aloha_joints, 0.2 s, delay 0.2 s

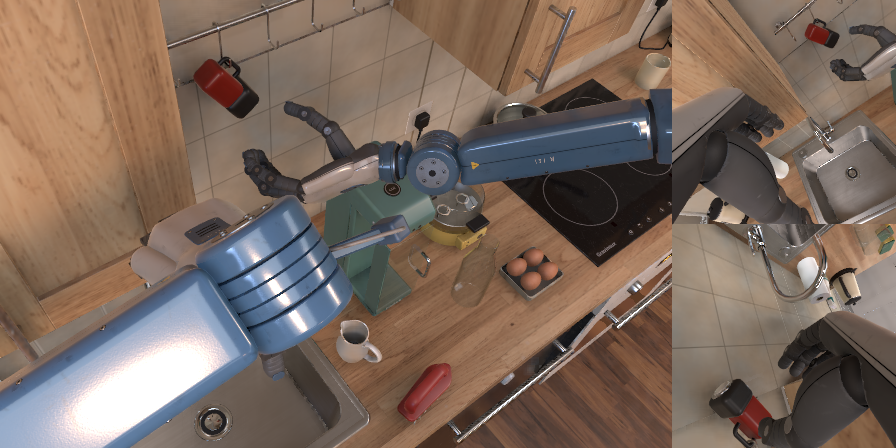R joints 109 50 -128 102 -59 -10 27, 919 -203 579, 96 25 15, -8 73 -68, 76, tips 21 18 176, 30 115 178, 6 115 178, -18 116 173, -39 119 155. L joints 106 36 -74 123 77 -102 84, 600 59 733, 0 0 -100, -100 0 0, 136, tips 21 15 175, 30 -148 177, 6 -149 178, -18 -150 173, -40 -147 146. Torso joints 758. Camera 286 196 1330, 46 -39 -80, -59 -81 6
[1.849, 0.621, -1.284, 2.149, 1.350, -1.787, 1.461, 1.00, 0.021, 0.015, 0.175, 0.030, -0.148, 0.177, 0.006, -0.149, 0.178, -0.018, -0.150, 0.173, -0.040, -0.147, 0.146, 1.895, 0.876, -2.241, 1.772, -1.036, -0.171, 0.468, 0.56, 0.021, 0.018, 0.176, 0.030, 0.115, 0.178, 0.006, 0.115, 0.178, -0.018, 0.116, 0.173, -0.039, 0.119, 0.155, 0.758]

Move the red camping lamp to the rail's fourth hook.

[1.851, 0.620, -1.282, 2.148, 1.353, -1.788, 1.461, 1.00, 0.021, 0.015, 0.175, 0.030, -0.148, 0.177, 0.006, -0.149, 0.178, -0.018, -0.150, 0.173, -0.040, -0.147, 0.146, 1.953, 0.763, -2.331, 1.720, -0.734, -0.271, 0.472, 0.55, 0.021, 0.018, 0.176, 0.030, 0.115, 0.178, 0.006, 0.116, 0.178, -0.018, 0.116, 0.173, -0.039, 0.119, 0.155, 0.756]
